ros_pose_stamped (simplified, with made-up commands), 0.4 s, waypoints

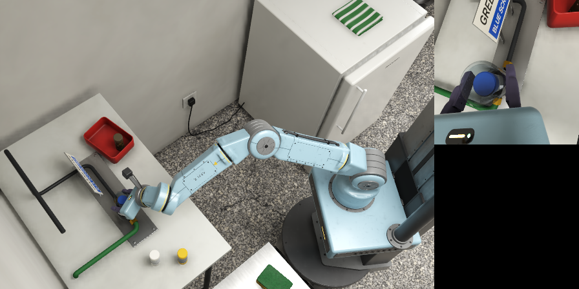R 844 -14 109, 66 -43 -62, -55 -84 0, 54. Base. Camera 707 643 1583, -11 -48 -87, -99 13 5
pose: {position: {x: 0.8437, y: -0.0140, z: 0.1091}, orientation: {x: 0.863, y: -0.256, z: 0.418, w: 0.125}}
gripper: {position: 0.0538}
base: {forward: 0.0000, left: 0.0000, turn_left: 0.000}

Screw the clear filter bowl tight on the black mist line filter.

pose: {position: {x: 0.8344, y: -0.0072, z: 0.1090}, orientation: {x: 0.785, y: -0.438, z: 0.378, w: 0.219}}
gripper: {position: 0.0445}
